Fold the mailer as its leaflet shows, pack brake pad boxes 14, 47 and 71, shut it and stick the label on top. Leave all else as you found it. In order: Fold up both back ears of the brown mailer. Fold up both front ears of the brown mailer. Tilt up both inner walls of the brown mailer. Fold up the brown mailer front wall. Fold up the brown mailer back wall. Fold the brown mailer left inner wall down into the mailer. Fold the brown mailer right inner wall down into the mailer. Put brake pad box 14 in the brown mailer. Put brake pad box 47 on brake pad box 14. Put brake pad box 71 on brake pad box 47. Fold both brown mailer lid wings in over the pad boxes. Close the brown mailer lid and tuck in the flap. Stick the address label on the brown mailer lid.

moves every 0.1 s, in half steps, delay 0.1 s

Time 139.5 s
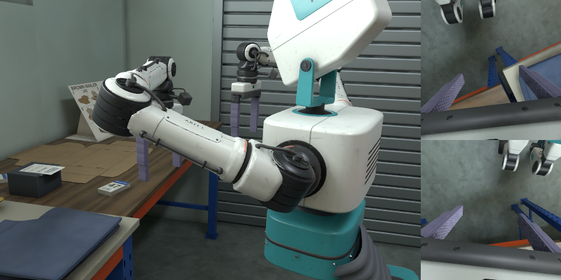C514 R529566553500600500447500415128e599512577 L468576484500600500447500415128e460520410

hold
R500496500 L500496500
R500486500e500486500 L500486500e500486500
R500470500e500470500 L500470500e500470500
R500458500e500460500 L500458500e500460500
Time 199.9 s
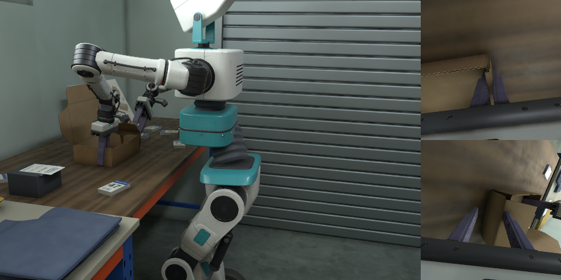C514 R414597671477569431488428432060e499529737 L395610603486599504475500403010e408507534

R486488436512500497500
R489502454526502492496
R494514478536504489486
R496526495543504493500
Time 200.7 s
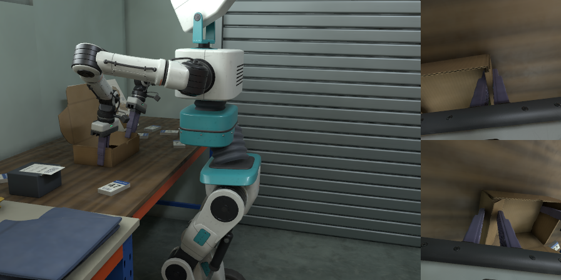C514 R411600659482594473480469407029e475521730 L395610602486599503475499403010e408507535

R503542512533504493490
R503538512520504493490
R502532507512502494492
R502524504505500496500
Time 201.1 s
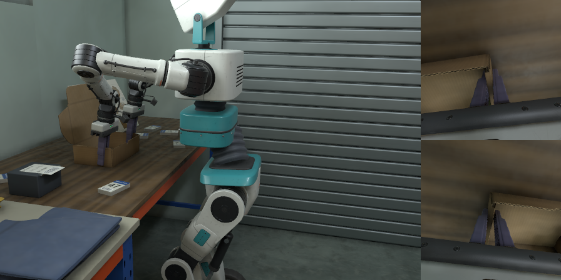C514 R411605661485599501475497403014e462519721 L395610602486599503475500403010e408508535

R502520501501500498496
R502516501498500499500
hold
hold
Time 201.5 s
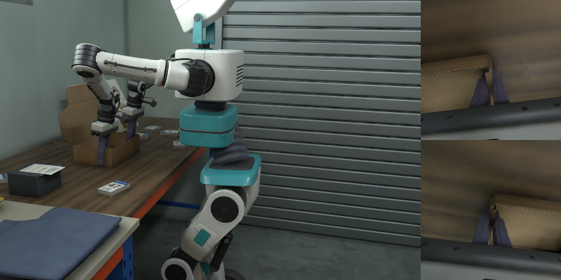C514 R411606662485599504475500403009e461519720 L395610602486599503475500403010e408508535

hold
hold
hold
L503502500501500498523
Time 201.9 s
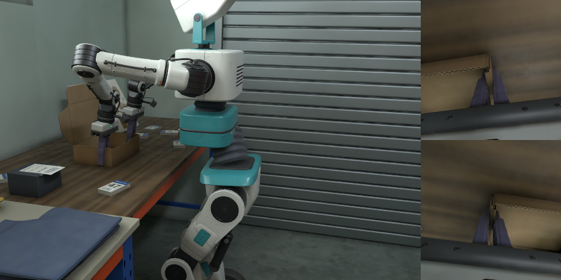C514 R411606662485599504475500403009e461519720 L395610602486599503475500403010e408508535

L503494500
L502484501
L500472500
L500452500
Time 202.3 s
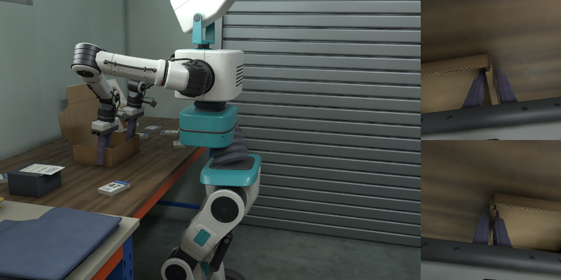C514 R411606662485599504475500403009e461519720 L396609602486599504475500403026e409507534

L499430502e510458490
L498408503e514448488
L496398509501500498468e515452486
L493414540510502493500e510472497
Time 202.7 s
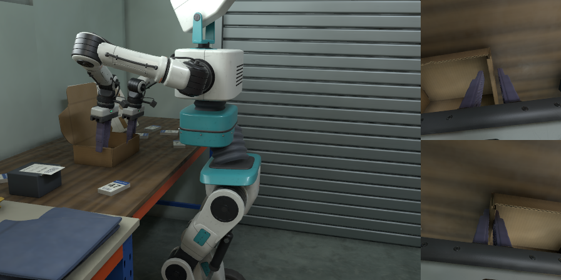C514 R411606662485599504475500403009e460518719 L396593603486599504475500403033e411498531

L489442574518502489500
L485476599522504487500
L485502609525504487500
L491514614526502489500
